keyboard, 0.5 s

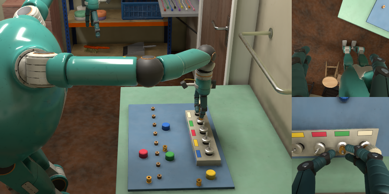R 207 786 1295, -1 100 0, -6 0 100, 20, tips 0 -19 146, 12 18 146, -12 18 147. L -224 568 1618, 0 100 0, 33 0 -94, 126, tips 0 75 145, 12 -74 147, -12 -74 147. Base. Camera 880, 0 49 87, 100 0 0

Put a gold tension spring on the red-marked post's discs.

R> a47 r13 s45 q17
